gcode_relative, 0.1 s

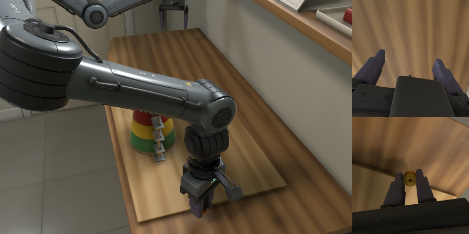R 379 -564 54, 0 0 -100, -88 -48 0, 24. L 616 336 119, 0 0 -100, 91 -42 0, 94. Base. Camera 172 -986 673, 26 75 -61, 95 -32 0

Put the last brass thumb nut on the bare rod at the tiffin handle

T1 G91 G1 X1.1 Y14.4 Z20.6 A0.1 B0.1 C2.6 S0.2
